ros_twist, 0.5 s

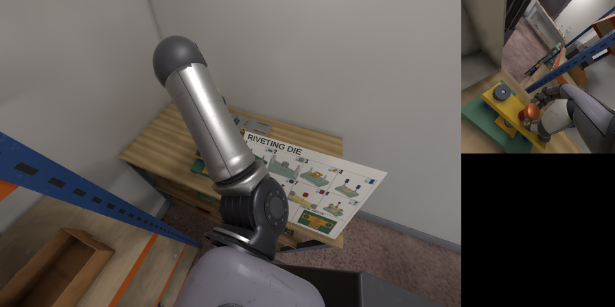R 295 -379 118, -2 3 -100, 3 100 3, 28, tips 12 18 104, 22 58 105, 4 59 104, -9 37 46. Base. Head -67 55. Camera 78 -69 649, 22 -52 -82, -92 -39 0

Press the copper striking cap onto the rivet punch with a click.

twist: {linear: {x: 0.000, y: 0.000, z: 0.010}, angular: {x: 0.00, y: 0.00, z: 0.00}}
gripper: {position: 0.048}
thumb: {thumb_x: 0.002, thumb_y: -0.017, thumb_z: 0.000}
index: {index_x: -0.003, index_y: 0.021, index_z: 0.000}
middle: {middle_x: 0.002, middle_y: 0.021, middle_z: 0.000}
ring: {ring_x: 0.000, ring_y: -0.005, ring_z: 0.015}
cmd_vel: {linear: {x: 0.000, y: 0.000}, angular: {z: 0.000}}
head: {pan: 0.00, tilt: 0.00}
